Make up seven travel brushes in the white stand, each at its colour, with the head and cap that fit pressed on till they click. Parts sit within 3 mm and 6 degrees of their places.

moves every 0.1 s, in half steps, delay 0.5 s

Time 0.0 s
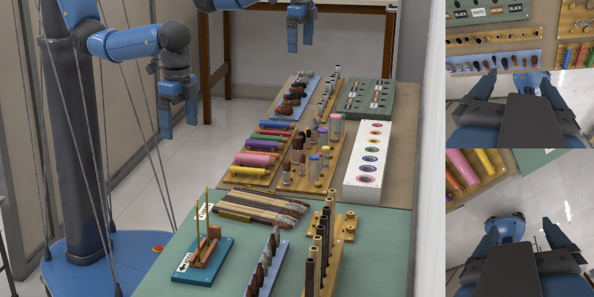C524 R471651625500600500448500414094e411604676 L555631739500600500448500414094e485596770

hold
R496494495499500498500
R491488486497500497500
R480476473498500494500
R470460458496500493500
R464450447495500491500
R461446438494500492500
R461450441495500494500
R466456450496500495500
R475466464497500497500
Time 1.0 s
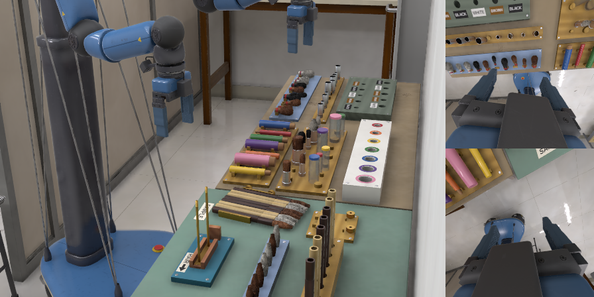C524 R468647620503600498448500414094e410604675 L555631739500600500448500414094e485596770

R486480477
R494490490
hold
hold
hold
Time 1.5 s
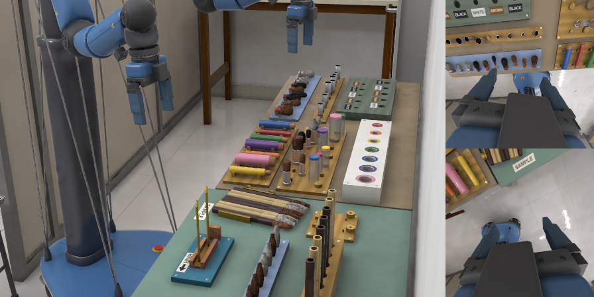C524 R458634605510599494448500414094e407603669 L555631738500600500448500414094e485596770

B501499500
B504497500
B508494499
B512490499
B516487499
B519484499
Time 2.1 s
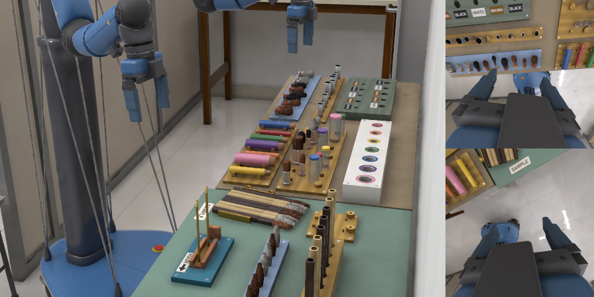C524 R457632603510599494448500414094e407602667 L555631739500600500448500414094e485596770

B522482498
B525479498
B527478498
B529476498
B531474498
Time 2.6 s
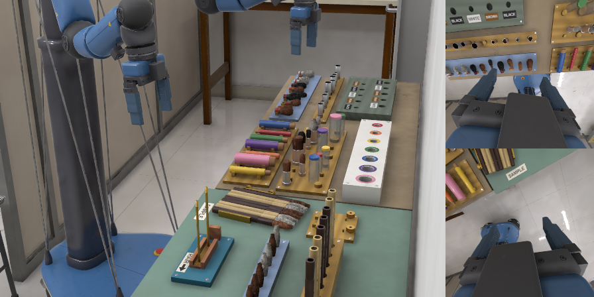C524 R459632596510599493448500414094e409602661 L557631731500600500448500414094e488596764

B533473497
B534472497
B534472497
B534472498
L498498501 B534472498
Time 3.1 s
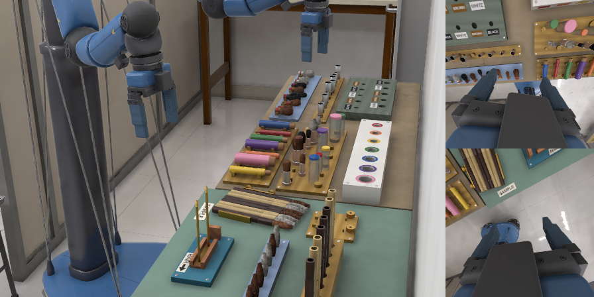C524 R464632577510599493448500415094e415602644 L563631712500600500447500415094e494596746

B533473498
B532474497
B530476497
B528477498
B525479498
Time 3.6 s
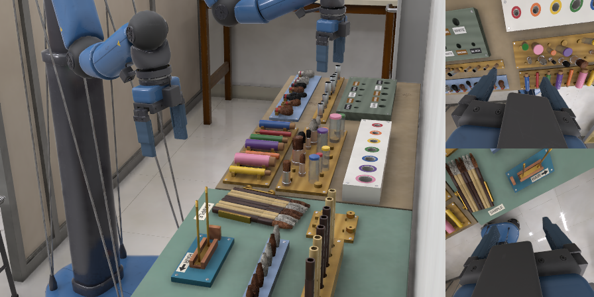C524 R471632553510599494447500415094e422602621 L571631686500600500447500415094e502596722

B522481498
B519484499
B516487499
B513490499
B509493499
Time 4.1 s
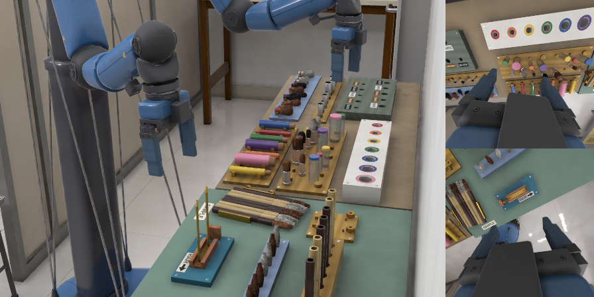C524 R476632532510599494446500416094e428602599 L578631664500600500446500416094e509596700

B505496500
hold
hold
L485506511497498497500
L472516517495496491460
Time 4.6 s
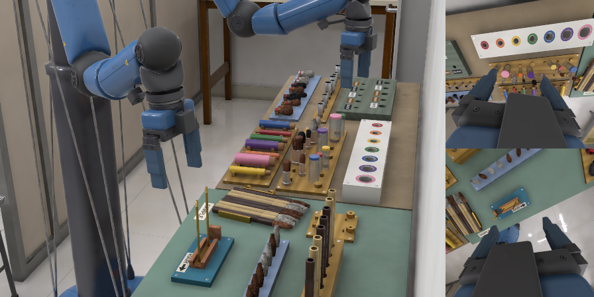C524 R479632520510599494445500416094e431602587 L581631652500600500445500416094e513596687

L455530524491492484460
L439540534487490479460
L427546541486488475500
L424546544486486475460
L422548545487488474460
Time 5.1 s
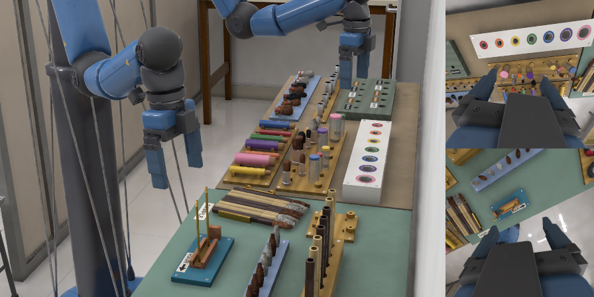C524 R479632520510599493446500416094e432602585 L579632653502600499446500416094e512597686

L424548544487488474467
L424548541487488474500
L424548541489486472500
L425548543490486471500
L427546541490488474500
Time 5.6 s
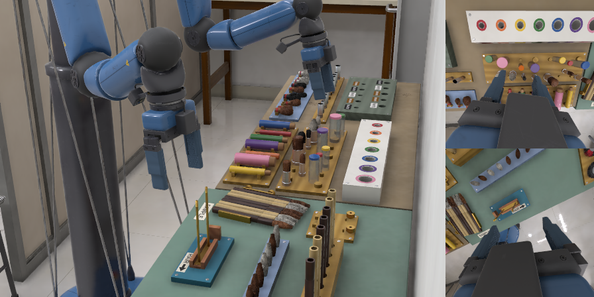C524 R479632520510599493445500416094e432602585 L562643663523596488456500410051e483609701

L436540536491490475500
L449536530493492480500
L465530521495494486500
L478526514498496491500
L490518507499498496500
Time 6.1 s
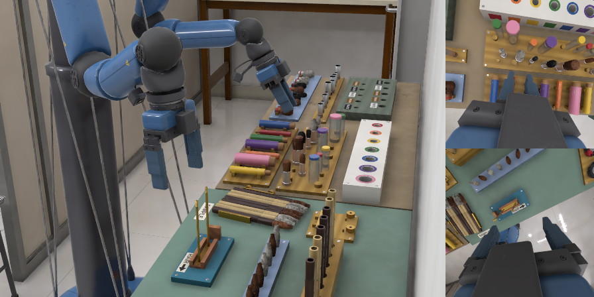C524 R479632520510599493446500416094e432602585 L541657675549585483467500406025e444606720

L497512500
hold
L500502500
hold
hold
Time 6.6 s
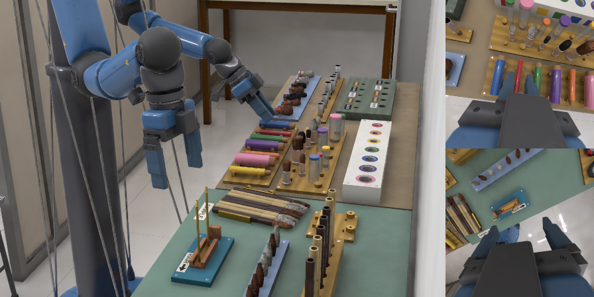C524 R479632520510599493446500416094e432602585 L530665681562577482473500404025e429597732

L503512500
L503526500
L500532500
L500532500
L500528500
L500520500500502500475
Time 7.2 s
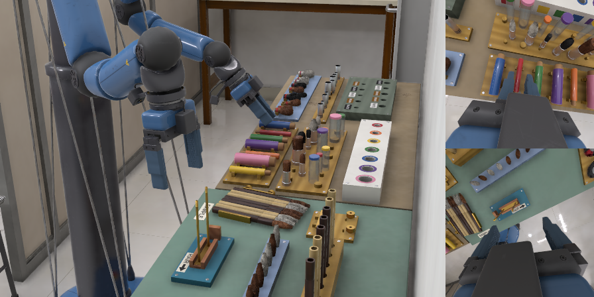C524 R479632520510599493446500416094e432602585 L530667681562577483473500404025e429597733

L500512500
L500508500
hold
hold
hold
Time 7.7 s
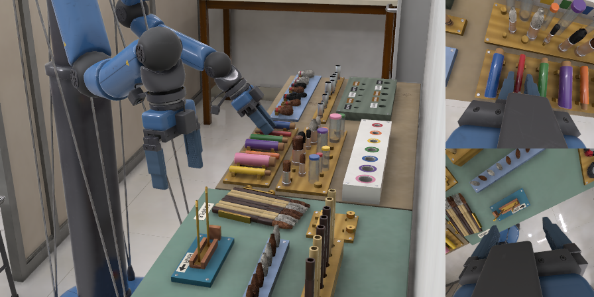C524 R479632520510599493446500416094e432602585 L530674681562577483473500404025e431599731

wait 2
L500486500501498501500
L503472500501496501500
L513464499500484503500
L518462500501472504500
L521462500503466506500
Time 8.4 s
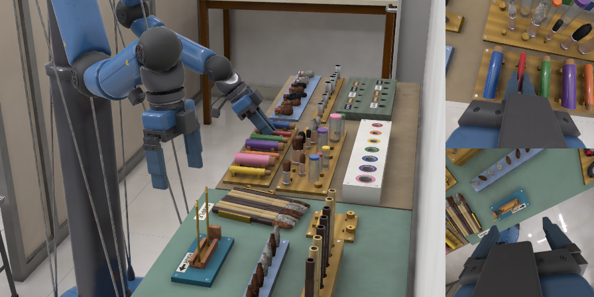C524 R479632520510599493446500416094e432602585 L530676681562576482472500404012e432599730

L524462500501464507500
L527464500500464508500
L527466500499464511500
L530468500498464513500
L534472499498466513500
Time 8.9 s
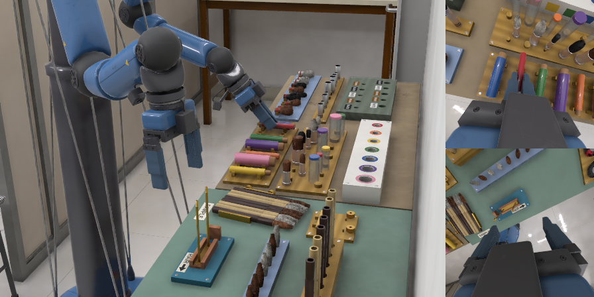C524 R479632520510599493445500416094e432602585 L532669681562578490484500401012e435600733

L537478499498466513500
L537482499496466514500
L537484499495466515500
L538488501492466515500
L538490501492468515500
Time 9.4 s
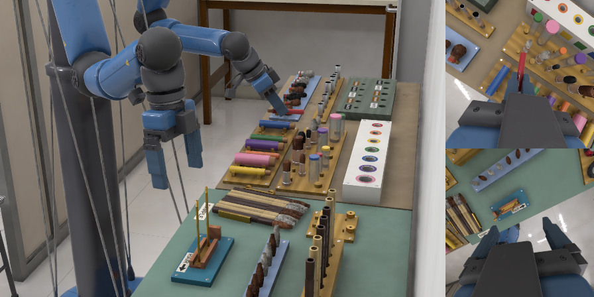C524 R479632520510599493446500416094e432602585 L540660681554584509518499402012e446605726

L540490499492468515500
L538492498489468515500
L538494498486468515500
L537496499485470513500
L537496499485470513500
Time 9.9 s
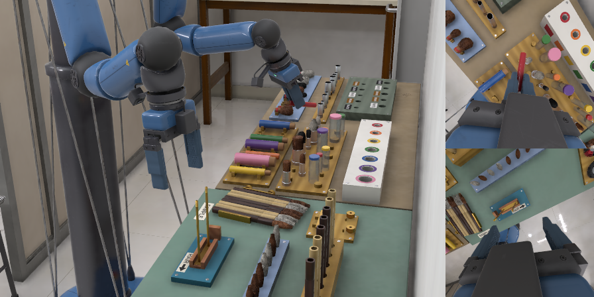C524 R479632520510599493445500416094e432602585 L550655681537591520549500413012e461610712

L537498499485470513500
L536498498482470513500
L536498498481472512500
L536496498480472510500
L534496499480472510500
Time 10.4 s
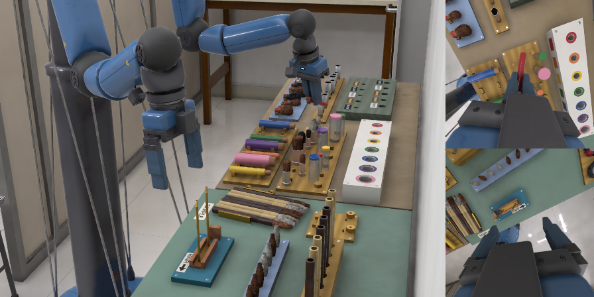C524 R479632520510599493446500416094e432602585 L560653680517597518573500431012e479610703

L534498499478472509500
L534498499477472507500
L533496498477472507500
L533496498476472506500
L534498499476474503500
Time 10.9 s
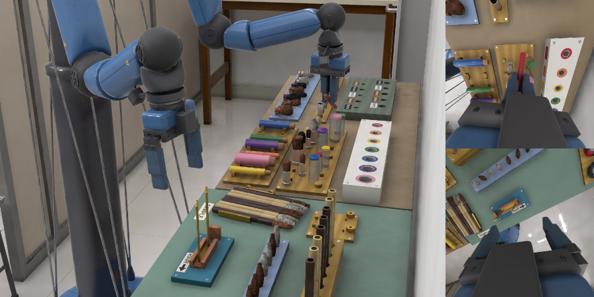C524 R479632520510599493446500416094e432602585 L571653680502600504589500455012e494607700

L534498499474474501500
L533496498474474501500
L531498499474474501500
L531498499473474500500
L533498498473474497500
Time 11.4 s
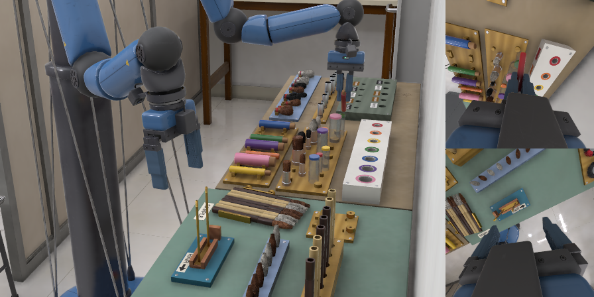C524 R479632520510599493446500416094e432602585 L580652679496598482598500480012e504604702

L531498499472476496500
L531498499472476496500
L531498499473476494500
L528500499475476493500
L527500500474476491500
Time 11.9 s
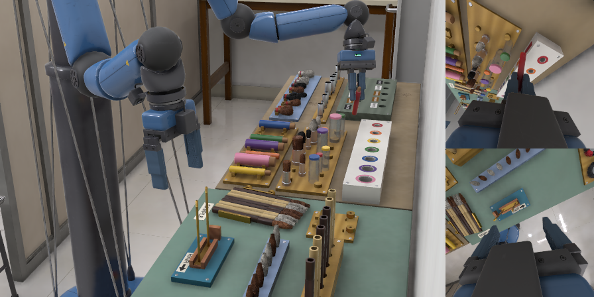C524 R479632520510599493446500416094e432602585 L589652679502591458600500505012e508602706

L526500499476480492500
L521502500482484492500
L516508499489488494500
L510512499493492498500
L504512499
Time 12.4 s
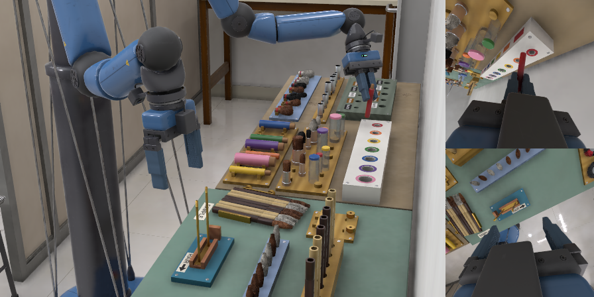C524 R479632520510599493446500416094e432602585 L598652678518577438596500528012e508602709

L500510500499500499500
hold
hold
hold
L501504501
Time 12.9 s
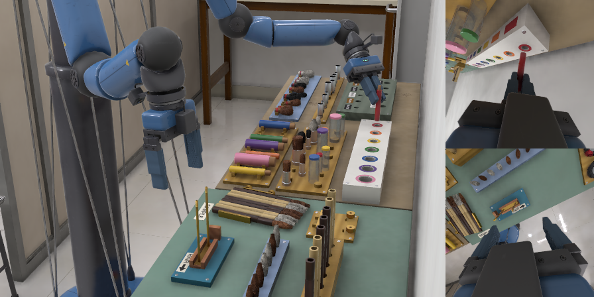C524 R479632520510599493446500416094e432602585 L603653678531565431591500541012e507603711

L501510501
L501516501
L500520500
L499514501
hold
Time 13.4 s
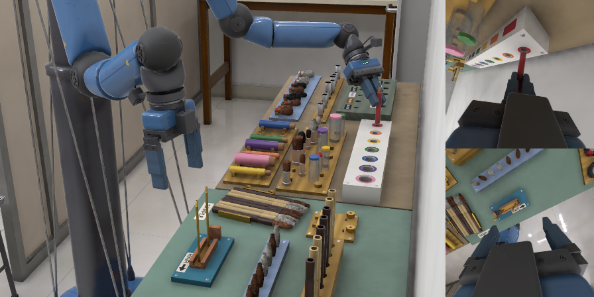C524 R479632520510599493446500416094e432602585 L603655678531564430591500541012e507603711

hold
hold
hold
L500516500
L500532500
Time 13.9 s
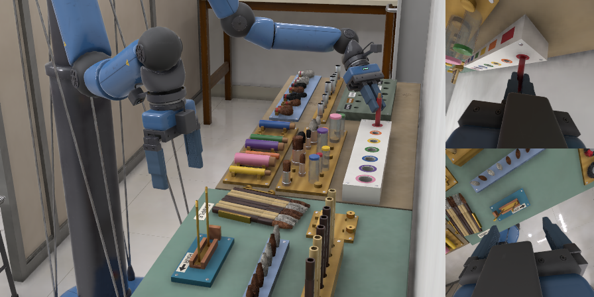C524 R479632520510599493446500416094e432602585 L603659678531564430591500541012e508602711

L500528500501500499500
L499518501501500499510
L499510501
hold
L501500501
hold
L500500500
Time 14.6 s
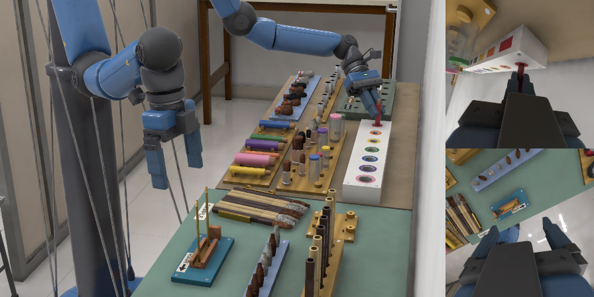C524 R479632520510599493446500416094e432602585 L603663678531564430591500541012e509601711

hold
hold
hold
hold
hold
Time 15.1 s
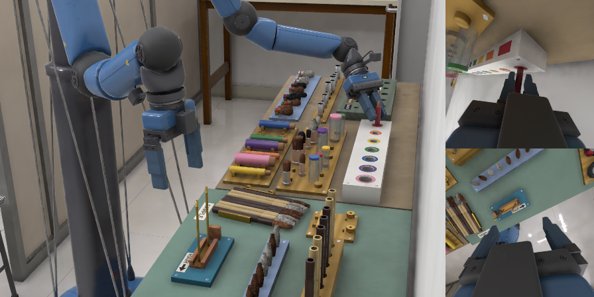C524 R479632520510599493446500416094e432602585 L604665678532565431591499541022e510601711

hold
hold
L495484507
L494466514501500501512
L490454519507496505500
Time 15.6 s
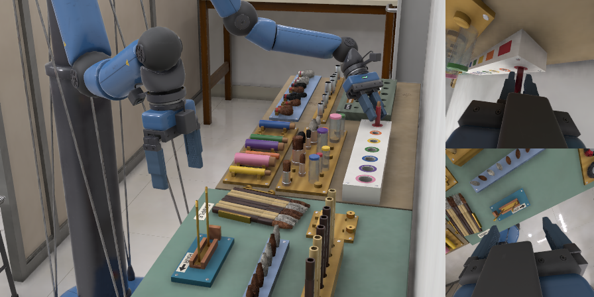C524 R479632520510599493446500416094e432602585 L604665678532565431591499541022e510601711

L486450520514492509500
L476466516519488515500
L468484507525486518500
L461496505527486521500
L460498506526484523500
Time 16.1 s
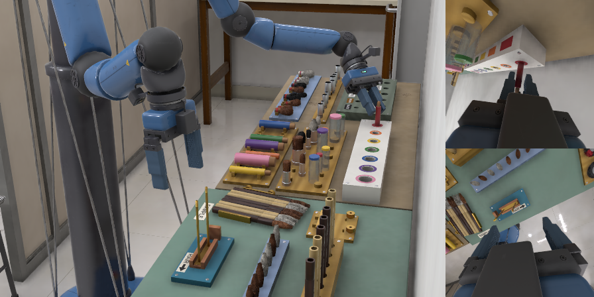C524 R479632520510599493446500416094e432602585 L603660681531566432591500541022e508602711

L459500508524484524500
L454500506524484524500
L453500507521484524500
L451500509520482525500
L449500509518482526500
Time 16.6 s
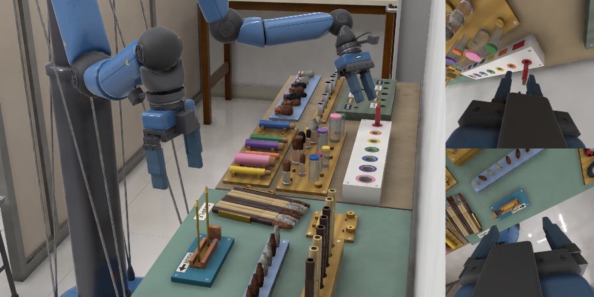C524 R479632520510599493445500416094e432602585 L595654684527583451585504553034e500605709

L444502507517482528500
L443502508517480528500
L440500508514480528500
L436502509510478529500
L431506510507476529500
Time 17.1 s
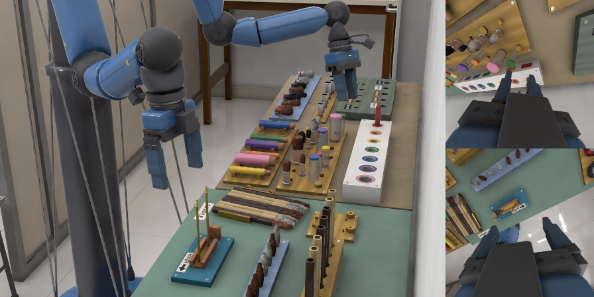C524 R479632520510599493446500416094e432602585 L582654686512596474573510568034e496607706

L427510512506474527500
L429516510503474524500
L440528508499476520500
L457536506496478514500
L473536503497484508500
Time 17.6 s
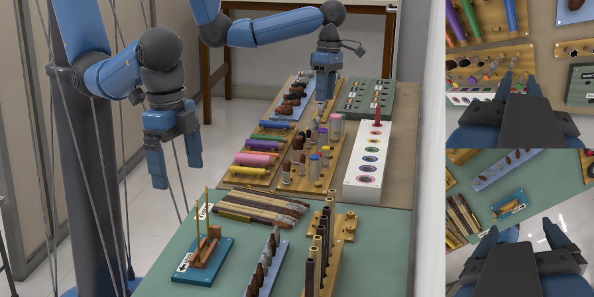C524 R479632520510599493446500416094e432602585 L565655688490599486554517582034e493607704

L484532501498490504500
L494522500500494503500
L499512499
L500504500
L500502500
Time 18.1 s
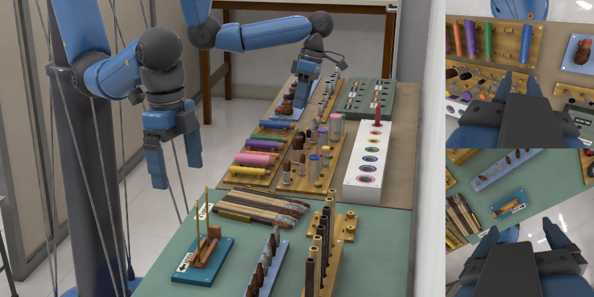C524 R479632520510599493446500416094e432602585 L549662691475595482530525592034e485609706

L500500500
hold
L500500500
L499512499500502503500
L499524496500502506500
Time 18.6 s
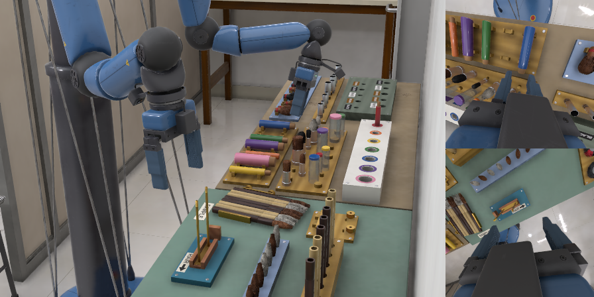C524 R479632520510599493446500416094e432602585 L548666691474595481526526593034e483609706

L499530496501502504500
L499532496501502504500
L500528497501500504500
L499520499501500501466
L499512499
L499508499
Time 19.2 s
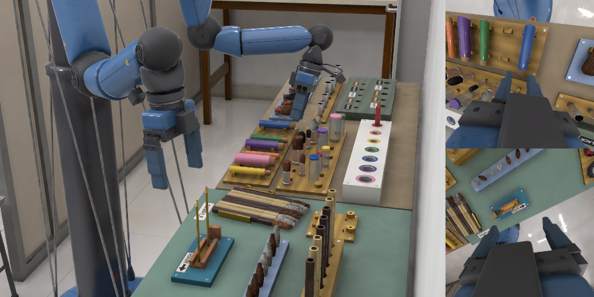C524 R479632520510599493446500416094e432602585 L548670690472594481527526593034e484609706

hold
hold
hold
hold
hold
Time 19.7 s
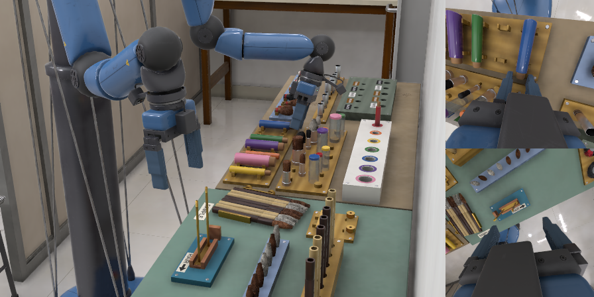C524 R479632520510599493446500416094e432602585 L547676689470594483527526593023e486609706

L501484499499500499500
L503466495499500496500
L509450484498504486500
L516440473496510474500
L519436467495512467500
L522436464492512467500
L522436462489512467500
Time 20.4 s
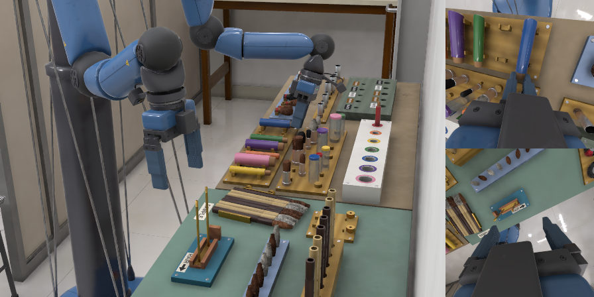C524 R479632520510599493445500416094e432602585 L548673689471594482527526593016e486609706

L523436460489512467500
L526438460489512467500
L525440459486512467500
L528446453485514468500
L530452449483514469500
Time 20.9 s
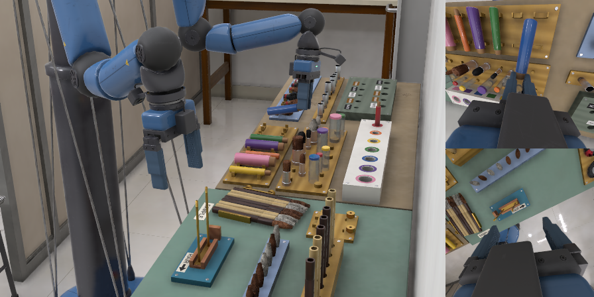C524 R479632520510599493445500416094e432602585 L553657681495598479542521588016e479610705

L531460445483514469500
L534466442483514469500
L537476440482514471500
L537484437479514471500
L537490437477516472500
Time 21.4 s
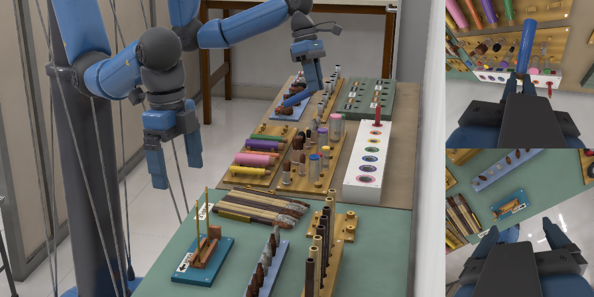C524 R479632520510599493446500416094e432602585 L560641669522592466558516580016e473610706

L537494437479516473500
L537498437477514475500
L537500437477516475500
L537500437476516476500
L536502435474516477500
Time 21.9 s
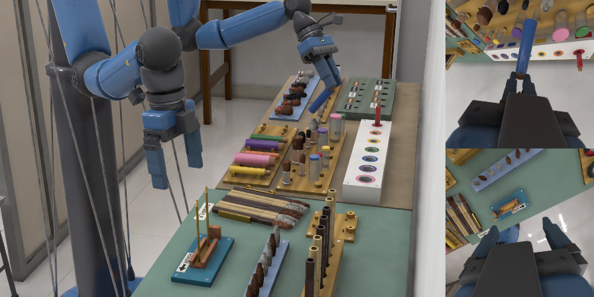C524 R479632520510599493446500416094e432602585 L570633652539575447572510569016e473610706

L536506438474518477500
L533512444476518479500
L527522455478514482500
L519530470481512485500
L511530485486508491500
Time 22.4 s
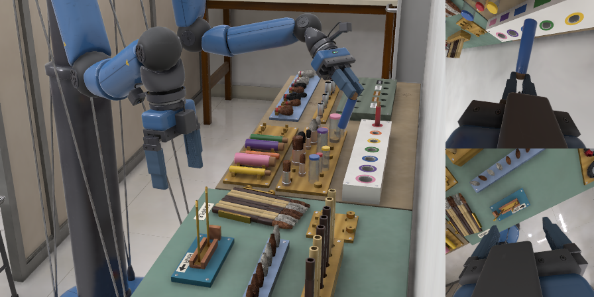C524 R479632520510599493446500416094e432602585 L580633634545551427583505555016e478610704

L506526495492504494500
L500520497
L499514499
hold
L499502501
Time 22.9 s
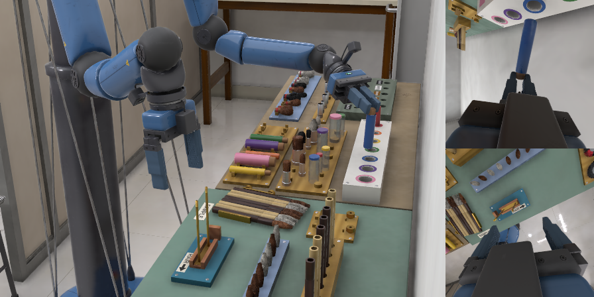C524 R479632520510599493446500416094e432602585 L588638622541527413591500542016e489608700

hold
hold
L500504500499500501500
L500508500
L501516501
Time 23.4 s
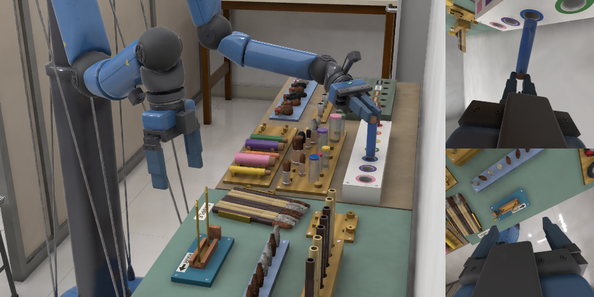C524 R479632520510599493446500416094e432602585 L588643621540524412591500541016e492607699

L500522503
L500514500
L500504500
hold
hold
L500516500
